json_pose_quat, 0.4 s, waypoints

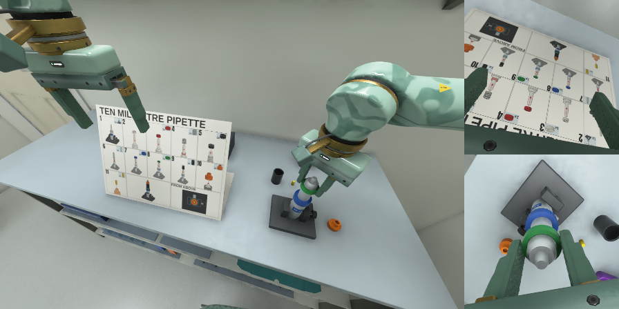R 415 -155 178, 0 1 -100, 71 70 0, 39. L 413 261 320, 0 0 -100, 1 100 0, 110. Base. Camera 186 8 485, 71 7 -70, 10 -99 0
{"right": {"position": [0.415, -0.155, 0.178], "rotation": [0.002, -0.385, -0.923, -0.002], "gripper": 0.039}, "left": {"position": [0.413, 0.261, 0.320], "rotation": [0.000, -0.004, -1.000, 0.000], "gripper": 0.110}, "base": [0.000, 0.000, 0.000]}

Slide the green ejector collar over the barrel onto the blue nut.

{"right": {"position": [0.414, -0.155, 0.137], "rotation": [0.001, -0.385, -0.923, -0.003], "gripper": 0.001}}
